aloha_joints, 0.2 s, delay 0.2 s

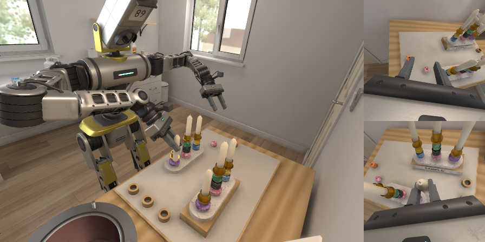R joints 97 38 -103 127 -135 64 78, 453 -46 987, 63 30 -71, 43 -90 0, 19. L joints 88 98 -92 136 -115 39 29, 421 303 1021, 74 -27 -61, -34 -94 0, 50. Torso joints 409. Base. Camera 782 -468 1372, -53 70 -47, 77 63 7
[1.542, 1.713, -1.600, 2.371, -2.000, 0.679, 0.507, 0.45, 1.698, 0.667, -1.804, 2.224, -2.358, 1.112, 1.355, 0.18, 0.409, 0.000, 0.000, 0.000]

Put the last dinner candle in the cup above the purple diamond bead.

[1.541, 1.713, -1.601, 2.371, -2.001, 0.677, 0.507, 0.45, 1.687, 0.570, -1.774, 2.242, -2.354, 1.135, 1.361, 0.00, 0.409, 0.000, 0.000, 0.000]
